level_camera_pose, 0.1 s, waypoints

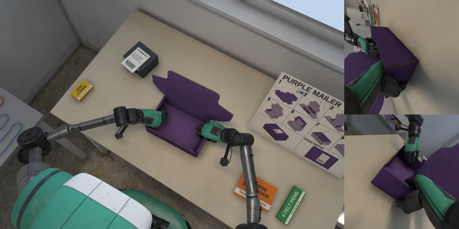R 130 1175 343, -8 99 13, -87 -13 47, 21, tips 15 33 122, 21 69 125, 4 69 125, -13 68 122, -28 66 109. L -75 1174 452, 22 70 68, -87 -17 45, 4, tips 13 -38 123, 21 -57 125, 4 -56 124, -12 -57 120, -27 -62 109. Base. Camera 1197, -1 93 36, 100 1 0
R533794336492599513413487547021t500500500i500500500m500500500r500500500l500500500 L481794363522570568413483545004t500500500i500500500m500500500r500500500l500500500 B500500500

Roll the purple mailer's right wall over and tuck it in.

R534794336485598516414479547001t501512497i499487496m500491498r500496499l500498500 L481797363520571567412483545000t505475488i500514494m501505498l499500500
